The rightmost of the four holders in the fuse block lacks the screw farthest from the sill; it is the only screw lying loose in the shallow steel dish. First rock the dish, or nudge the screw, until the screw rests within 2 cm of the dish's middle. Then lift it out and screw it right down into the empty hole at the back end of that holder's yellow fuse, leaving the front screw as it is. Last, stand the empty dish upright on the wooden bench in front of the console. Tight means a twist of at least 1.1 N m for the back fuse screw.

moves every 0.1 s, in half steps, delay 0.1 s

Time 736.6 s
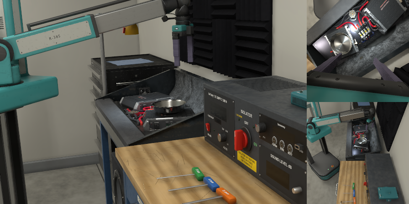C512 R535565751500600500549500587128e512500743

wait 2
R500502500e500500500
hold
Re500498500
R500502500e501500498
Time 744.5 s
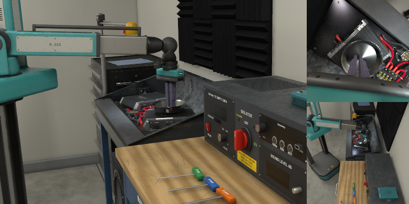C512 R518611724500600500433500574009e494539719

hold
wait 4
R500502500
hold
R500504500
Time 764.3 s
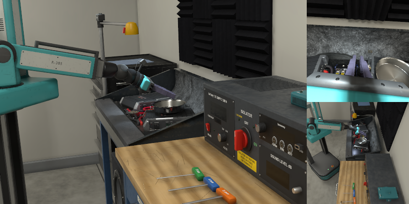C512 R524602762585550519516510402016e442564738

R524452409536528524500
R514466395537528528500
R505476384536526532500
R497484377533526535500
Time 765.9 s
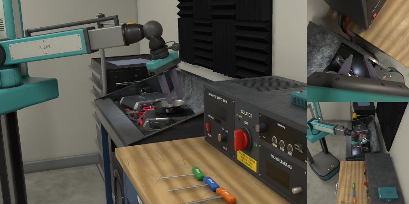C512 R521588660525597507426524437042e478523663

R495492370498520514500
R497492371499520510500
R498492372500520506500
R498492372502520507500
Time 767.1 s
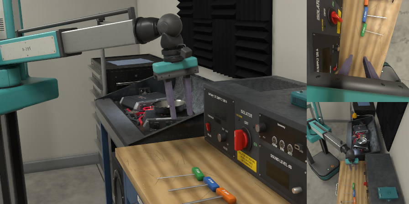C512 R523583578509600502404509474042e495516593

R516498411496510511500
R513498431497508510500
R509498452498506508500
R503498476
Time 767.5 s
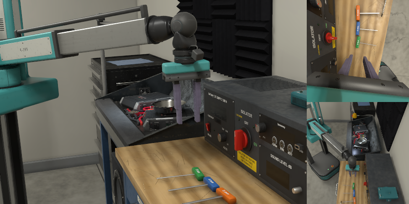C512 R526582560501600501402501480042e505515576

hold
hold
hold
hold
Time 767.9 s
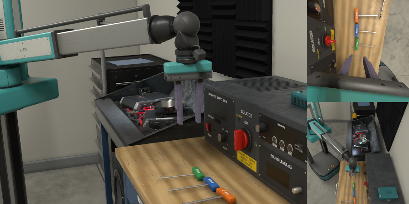C512 R527582559500600500402500481042e507515573

hold
hold
R501500503
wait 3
R498502499e498502499
R498510499e500512500
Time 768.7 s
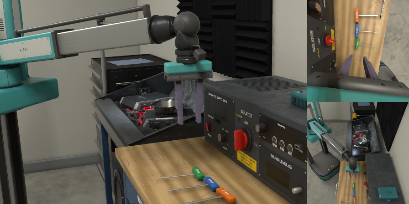C512 R527582559500600500402500481042e507515573

R500526500e498526499
R500540500e500542500
R500552500e499550502
R500554500e502554501
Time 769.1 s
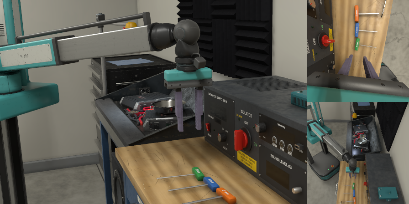C512 R527589559500600500402500481042e507520573

R500548500e500548500
R500544500e500544500
R500538500e500538500
R501532498e500532500
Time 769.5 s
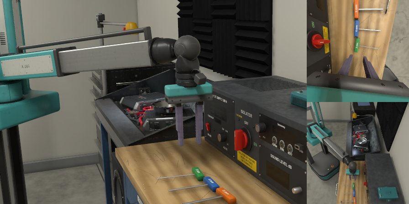C512 R527599559500600500402500481042e507531573

R500536500e502538501
R500534500e499536502
R500522500e500524500
hold
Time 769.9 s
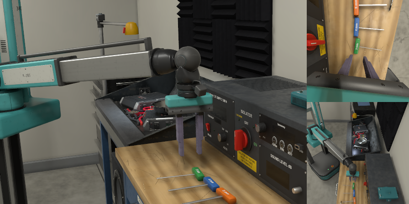C512 R527607559500600500402500481042e507539573

hold
hold
hold
hold
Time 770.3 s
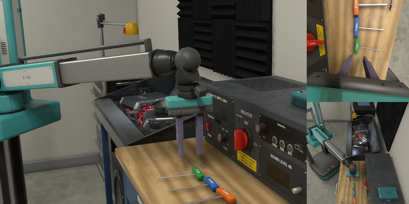C512 R527607559500600500402500481042e507540573

R510516488497500497500
R518532476494502494500
R519544472494502494500
R515546478495502494500
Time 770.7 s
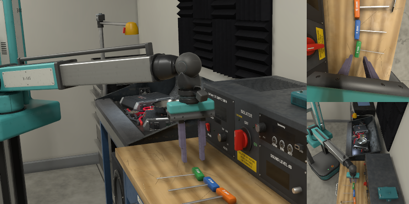C512 R529611556502600498402502482042e507543573

R508542488
R503532497
R500516500
hold
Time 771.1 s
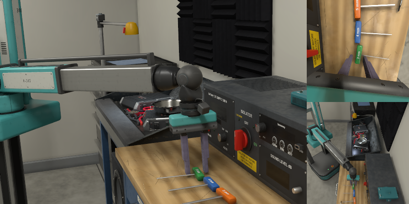C512 R531619554504600496402504482042e508550571

hold
R500500500500500500495
hold
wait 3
R500500500500500500495
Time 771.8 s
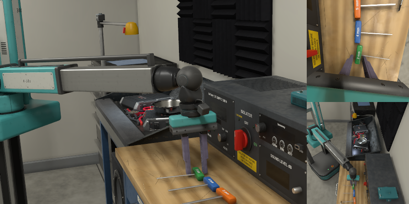C512 R531619554504600496402504482037e507551571

hold
R500500500500500500495
hold
R500500500500500500495
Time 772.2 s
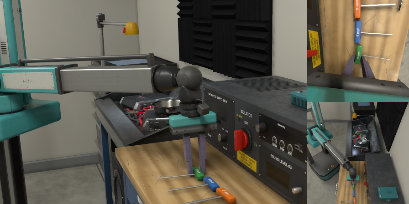C512 R531619554504600496402504482027e507551571

hold
R500500500500500500495
hold
R500500500500498500495
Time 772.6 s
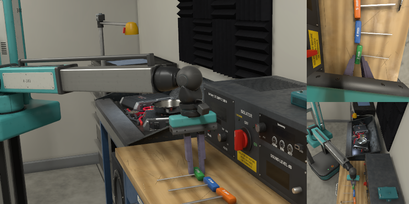C512 R531619554504600496402504483022e507551571

hold
hold
R500486500
R500470500500504500500
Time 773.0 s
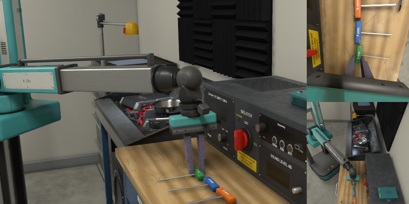C512 R530619554504600496402504482021e507551571

R494458500500516500500
R486460498500532500500
R473474494500560500500
R463492491500582500500
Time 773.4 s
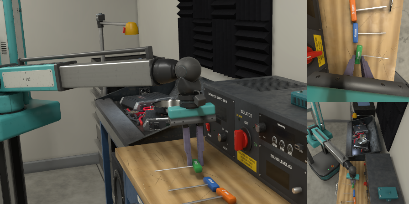C512 R529612553504600496400504494021e506544571

R459500491500592500500
R459502491500594500500
R459502491500594500500
R459504491500594500500
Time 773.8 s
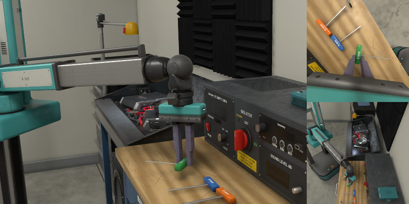C512 R521611552501600494416504554021e501544571

R461504492500594500500
R461502492500594500500
R460502494500594500500
R460502494500594500500
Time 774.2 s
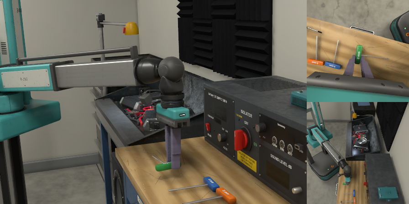C512 R513612550498600495470504595021e495544569

R460502494500594500500
R461502492502594501500
R460502494502594501500
R460504494500594500500
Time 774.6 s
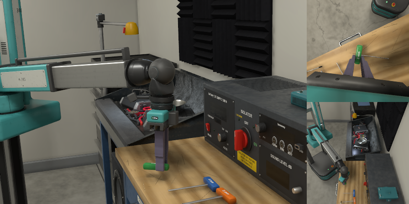C512 R504612548495600498538504593021e489545566

R462504494500592500500
R470512495500574500500
R480522496500552500500
R490528497499528502500
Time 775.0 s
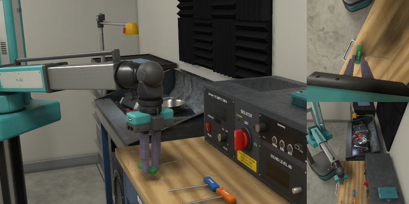C512 R496614547495600501585504552021e482546563

R498526499
R500516500
R500506500
R500500500501500498500
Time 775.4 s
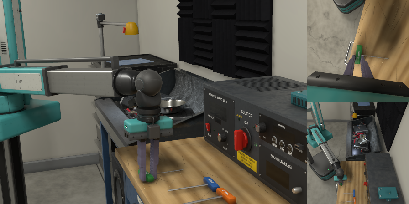C512 R495619546494600502591505541021e481551562

hold
hold
R500500500500500500521
hold
hold
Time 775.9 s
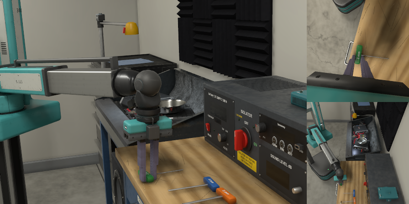C512 R495619546495600502591504541021e481551562

hold
hold
hold
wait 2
R500484500
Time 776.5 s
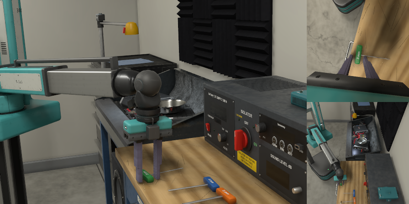C512 R495619546495600502591504541042e481551562

R500468500500502500540
R497458503507514498540
R494458505514528494540
R490472505524550489540
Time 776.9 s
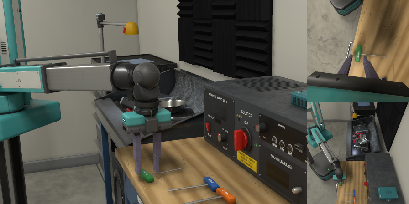C512 R495612547496600506594502535042e480546561

R489486507535570484540
R489492509540578481537
R489492507542580480500
R490492505541580482500
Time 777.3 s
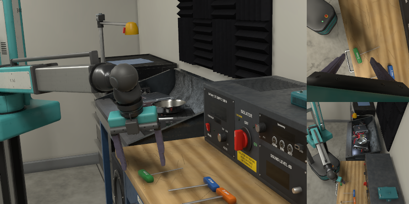C512 R492609548516595527598488484100e468545550

R491492501541580482500
R491490501542580480500
R492490500543576478500
R498496499542564473500
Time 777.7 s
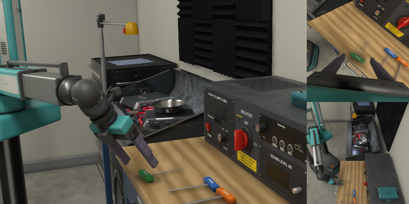C512 R490607549548580536569490429100e446551544

R506504502541548465500
R515512507538528451500
R520518509536514440500
R525520508533506435500
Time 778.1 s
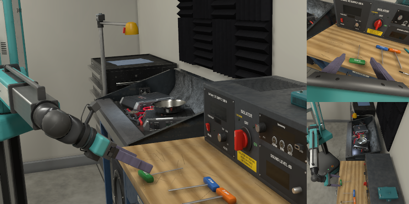C512 R492609550578550537543499410100e427568546

R526520510528502438500
R530518512521500452500
R535516515515500467500
R542516520508500482500
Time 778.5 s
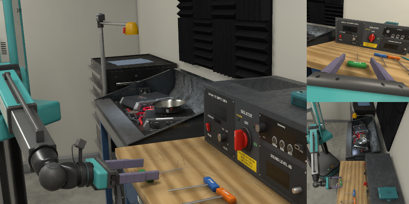C512 R498613552591509541542500409100e423599544

R544516520
R538514518
R528510511500500500500
R515506507
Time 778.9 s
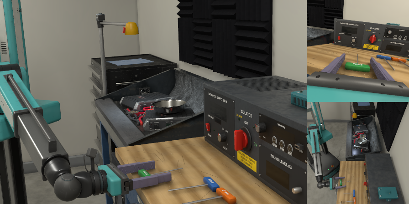C512 R506616556591503542542500409100e430607547

hold
hold
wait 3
R500500500500500500460
R500500500500500500460
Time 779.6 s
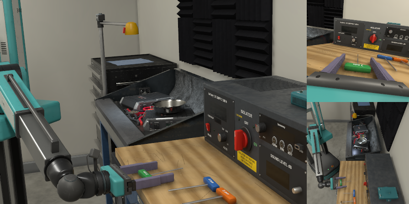C512 R507617556591503542542500409100e431608548

R500500500500500500460
R500500500500500500460
R500500500500500500460
R500500500500500500490
R500500500500500500490
R500500500500500500490
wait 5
R498478512492498500500
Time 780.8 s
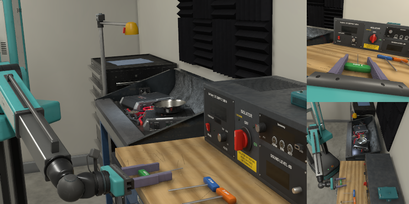C512 R507617556591503542542500409075e431608548

R498458533479496500500
R497452570459490498500
R495462601441484494500
R498472621430478490500
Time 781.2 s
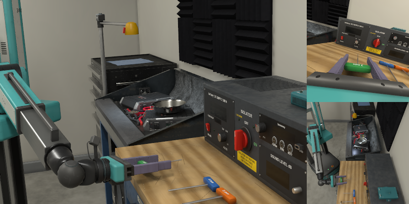C512 R507610564589509544545485412075e431599554

R500478628427472485500
R502478628425468479500
R507472626425466470500
R509468624423462465500
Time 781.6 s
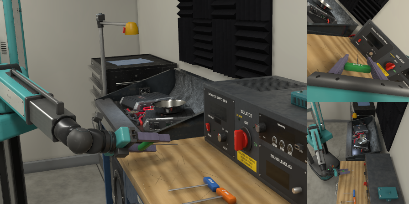C512 R506605590583524551554439442075e434584574

R511468625422456461500
R510472627425450460500
R508476628427446458500
R508480628429446453500
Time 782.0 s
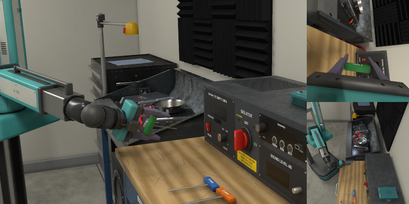C512 R508599617573533559540408502075e439573594

R510484627431448447500
R513484626434452444500
R513484626435454440500
R515484626434456435500
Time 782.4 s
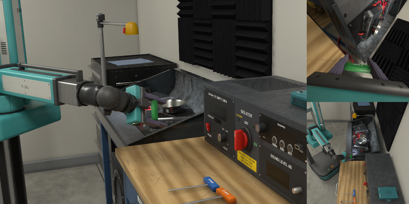C512 R510595644563540566494417556075e446566613

R517484625436458432500
R517484625437458432500
R517482625437458434500
R517482625438456437500
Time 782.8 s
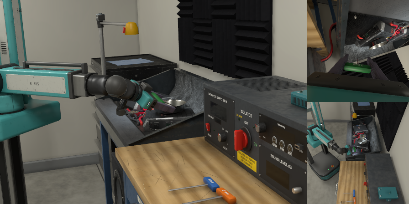C512 R513592672562541567442466574075e448563636

R517484625439452439500
R515484626442446446500
R513486626445440453500
R511492617456434467500
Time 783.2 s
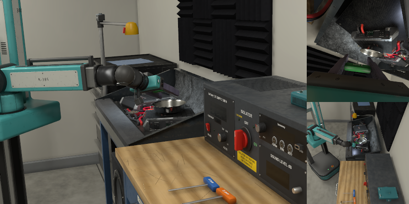C512 R516588699556544570417527550075e453558657

R511496606466430483500
R510500595474432496500
R509502585481440507500
R508502576484446512500
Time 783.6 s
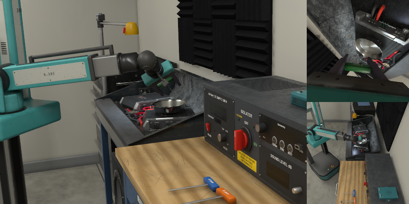C512 R518587722527557577412548495075e474550671

R508502576481448513500
R511498585472448510500
R514498597461448503500
R509506604452444491500
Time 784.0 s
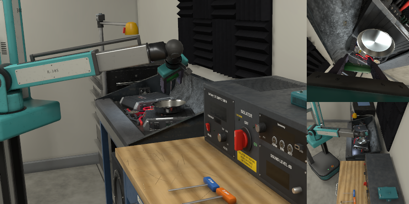C512 R520588739492570571419537454075e500542690

R502518599447440481500
R494540578450440474500
R486558550458444472500
R482562524474454477500
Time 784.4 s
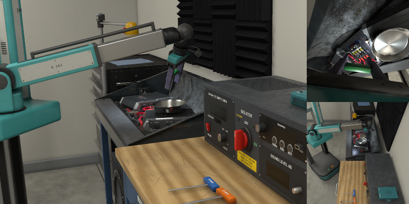C512 R520592759479592534451520415075e511532730

R482552509485466483500
R489538503489482488500
R495526503492494493500
R499516504495500496500
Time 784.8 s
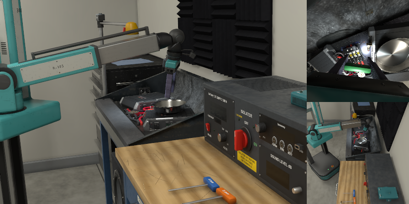C512 R517603763486598514477511403075e504538744

R499510502
R500504500
R500502500
hold
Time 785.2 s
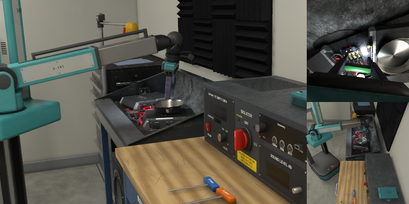C512 R516606763487598512478509403075e502540746

hold
R500498500498500499500
hold
hold
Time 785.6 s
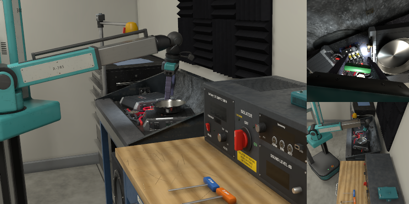C512 R517606763488599512478509403075e502540746

hold
R506502502501500503500
R509504505
R512504508
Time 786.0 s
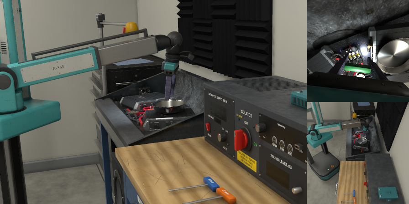C512 R517606764487598512478508403075e503540747

R510502507
R507502504
R502504501
R500504500
